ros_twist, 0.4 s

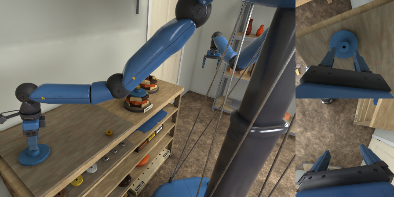R 636 -260 190, 0 0 -100, 46 89 0, 94. L 98 815 83, -3 15 -99, 97 23 0, 56. Base. Camera -510 489 613, 85 -20 -49, -20 -98 5

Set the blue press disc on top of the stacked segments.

right_twist: {linear: {x: 0.000, y: 0.000, z: 0.000}, angular: {x: 0.00, y: 0.00, z: 0.00}}
right_gripper: {position: 0.094}
left_twist: {linear: {x: -0.019, y: 0.017, z: -0.020}, angular: {x: 0.01, y: 0.00, z: 0.01}}
left_gripper: {position: 0.056}
cmd_vel: {linear: {x: 0.000, y: 0.000}, angular: {z: 0.000}}
